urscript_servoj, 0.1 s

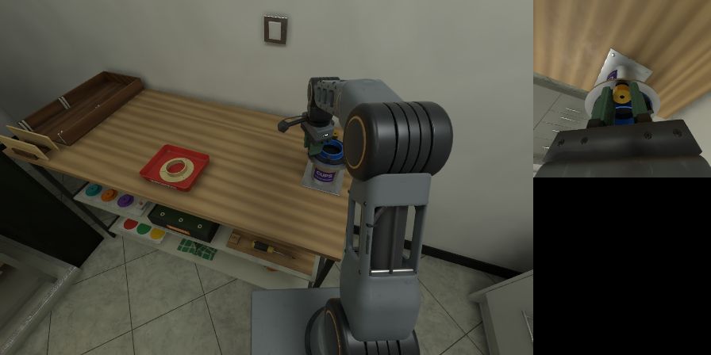R joints 0 27 89 0 63 72, 557 1 159, 2 -1 -100, 95 32 1, 25. Torso joints 477. Base. Head -2 50. Camera 17 164 661, 64 -2 -77, -4 -100 0
servoj([-0.0042, 0.4787, 1.5469, -0.0069, 1.1009, 1.2568])
rq_move(186)
set_torso([0.477])
set_base([0.000, 0.000, 0.0000])
set_head([-0.0352, 0.8730])

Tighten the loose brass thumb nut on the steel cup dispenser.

servoj([-0.0014, 0.4737, 1.5549, 0.0014, 1.0898, 1.7739])
rq_move(208)
set_base([0.000, 0.000, 0.0001])
set_head([-0.0323, 0.8726])
